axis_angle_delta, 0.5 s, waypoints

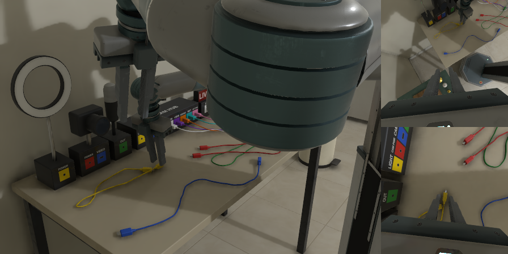R 514 -290 794, -10 -14 -99, -82 57 0, 27. L 506 194 1162, 16 -30 -94, -89 -46 0, 28. Base. Camera 397 848 1425, 1 -91 -41, -100 -1 0

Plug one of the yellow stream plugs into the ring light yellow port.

right position: 0.0 0.0 -1.9; rotation: 0.71 -0.35 0.61 0.5
left position: 0.0 0.0 0.0
base: 0.0 0.0 0.0
